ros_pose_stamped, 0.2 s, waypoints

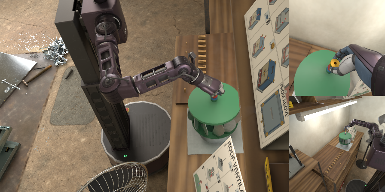R 480 -441 287, 12 23 -97, 90 -44 0, 22, tips 14 21 104, 20 55 105, 5 56 104, -9 36 47, -18 35 43. Base. Camera 379 -1284 1356, -13 62 -77, 98 -2 -18
pose: {position: {x: 0.4797, y: -0.4415, z: 0.2872}, orientation: {x: -0.843, y: -0.523, z: -0.110, w: 0.067}}
gripper: {position: 0.0217}
thumb: {thumb_x: 0.0139, thumb_y: 0.0212, thumb_z: 0.1045}
index: {index_x: 0.0203, index_y: 0.0553, index_z: 0.1051}
middle: {middle_x: 0.0048, middle_y: 0.0557, middle_z: 0.1045}
ring: {ring_x: -0.0087, ring_y: 0.0361, ring_z: 0.0472}
little: {little_x: -0.0183, little_y: 0.0352, little_z: 0.0427}
base: {forward: 0.0000, left: 0.0000, turn_left: 0.000}

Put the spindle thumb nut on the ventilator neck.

pose: {position: {x: 0.4793, y: -0.4414, z: 0.2846}, orientation: {x: -0.843, y: -0.523, z: -0.110, w: 0.067}}
gripper: {position: 0.0072}
thumb: {thumb_x: 0.0139, thumb_y: 0.0362, thumb_z: 0.1005}
index: {index_x: 0.0191, index_y: 0.0480, index_z: 0.1032}
middle: {middle_x: 0.0047, middle_y: 0.0491, middle_z: 0.1019}
ring: {ring_x: -0.0089, ring_y: 0.0355, ring_z: 0.0469}
little: {little_x: -0.0180, little_y: 0.0352, little_z: 0.0426}
